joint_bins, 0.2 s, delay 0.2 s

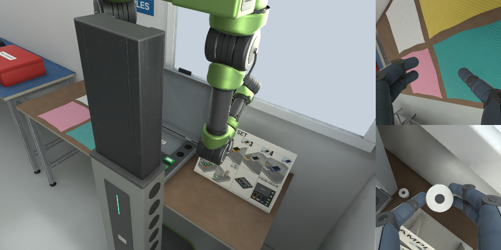R joints -4 -4 121 37 -105 50, 504 -110 313, 60 16 -78, 61 -72 32, 32, tips 0 -24 145, 12 24 146, -12 25 146. L joints 64 -13 112 1 -103 -2, 247 549 185, 29 51 -81, -37 -72 -59, 60, tips 0 39 146, 12 -38 147, -12 -38 147. Torso joints 824. Base. Camera -558 -476 982, 70 40 -59, 55 -83 9

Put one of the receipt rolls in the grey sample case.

110 112 144 123 139 154 35 128 128 128 128 129 129 128 129 128 127 128 128 128 128 129 121 128 128 128 128 128 128 128 128 128 128 128 128 128
